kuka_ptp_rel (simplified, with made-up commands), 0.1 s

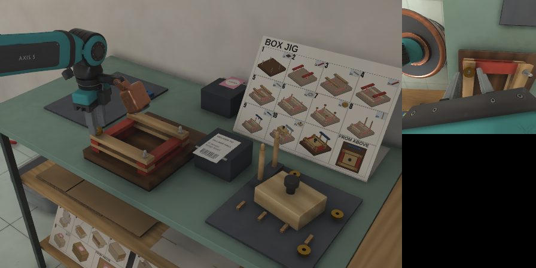R joints 4 -13 118 0 75 79, 511 -31 108, 0 0 -100, 99 13 0, 36. Base. Camera -252 -759 730, 74 40 -54, 47 -88 -1

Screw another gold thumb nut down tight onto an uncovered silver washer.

PTP_REL {A1 2.55, A2 -0.16, A3 -0.25, A4 0.00, A5 0.45, A6 -5.23}
